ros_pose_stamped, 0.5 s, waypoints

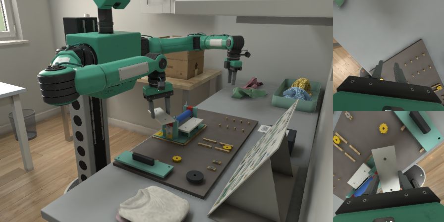R 466 -157 154, 7 8 -99, -59 -80 -10, 55. L 586 376 185, -1 0 -100, 70 -71 0, 32. Base. Camera 998 -1008 546, -48 80 -36, 86 51 1
right_pose: {position: {x: 0.4664, y: -0.1574, z: 0.1545}, orientation: {x: -0.950, y: 0.309, z: -0.019, w: 0.047}}
right_gripper: {position: 0.0550}
left_pose: {position: {x: 0.5859, y: 0.3756, z: 0.1849}, orientation: {x: 0.925, y: 0.380, z: -0.003, w: 0.001}}
left_gripper: {position: 0.0322}
base: {forward: 0.0000, left: 0.0000, turn_left: 0.000}

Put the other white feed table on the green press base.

right_pose: {position: {x: 0.4309, y: -0.0235, z: 0.1586}, orientation: {x: -0.742, y: 0.656, z: -0.093, w: 0.104}}
right_gripper: {position: 0.0450}
left_pose: {position: {x: 0.5856, y: 0.3762, z: 0.1845}, orientation: {x: 0.925, y: 0.380, z: -0.003, w: 0.002}}
